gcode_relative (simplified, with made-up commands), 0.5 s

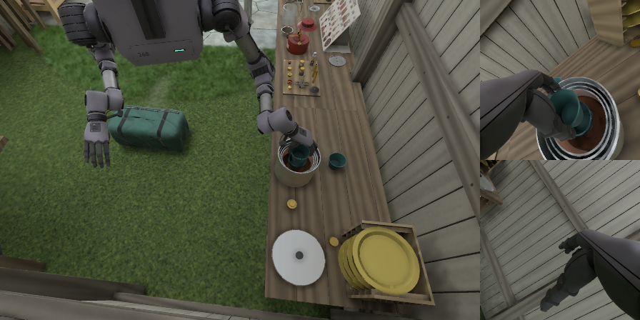R 284 -303 1094, 52 -19 -83, 84 26 47, 96, tips 15 -12 123, 26 106 124, 5 106 125, -16 106 122, -40 102 103. L 328 490 994, 0 2 -100, -25 -97 -2, 74, tips 15 -3 125, 25 -92 125, 5 -92 125, -12 -43 55, -28 -40 51. Base. Camera 838 154 1867, -50 7 -86, 16 99 -2

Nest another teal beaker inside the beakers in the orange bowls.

T2 G91 G1 X0.2 Y-0.4 Z-48.1 A-0.3 B-0.3 C0.1 S58.7
T2 M100 (thumb) 0.0 7.4 -0.5
T2 M100 (index) 0.9 -3.6 0.1
T2 M100 (middle) 0.0 -2.4 0.2
